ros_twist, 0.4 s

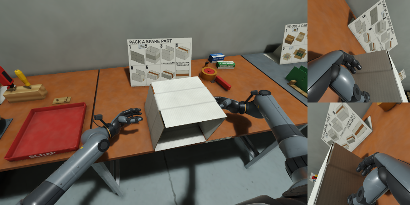R 542 -424 919, 4 100 0, 91 -3 -42, 60, tips 17 8 124, 27 85 124, 6 85 124, -16 85 121. L 552 -54 926, -4 -100 2, -91 4 42, 60, tips 17 -9 123, 27 -84 125, 6 -85 125, -16 -85 121. Base. Head -14 46. Camera 129 -19 1443, 68 -17 -72, -25 -97 0

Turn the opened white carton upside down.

right_twist: {linear: {x: 0.004, y: 0.063, z: 0.001}, angular: {x: 0.00, y: 0.00, z: 0.00}}
right_gripper: {position: 0.060}
right_thumb: {thumb_x: 0.000, thumb_y: 0.000, thumb_z: 0.000}
right_index: {index_x: 0.000, index_y: 0.000, index_z: 0.000}
right_middle: {middle_x: 0.000, middle_y: 0.000, middle_z: 0.000}
right_ring: {ring_x: 0.000, ring_y: 0.000, ring_z: 0.000}
left_twist: {linear: {x: -0.003, y: -0.097, z: 0.003}, angular: {x: 0.00, y: 0.00, z: 0.00}}
left_gripper: {position: 0.060}
left_thumb: {thumb_x: 0.000, thumb_y: 0.000, thumb_z: 0.000}
left_index: {index_x: 0.000, index_y: 0.000, index_z: 0.000}
left_middle: {middle_x: 0.000, middle_y: 0.000, middle_z: 0.000}
left_ring: {ring_x: 0.000, ring_y: 0.000, ring_z: 0.000}
cmd_vel: {linear: {x: 0.000, y: 0.000}, angular: {z: 0.000}}
head: {pan: 0.00, tilt: 0.00}
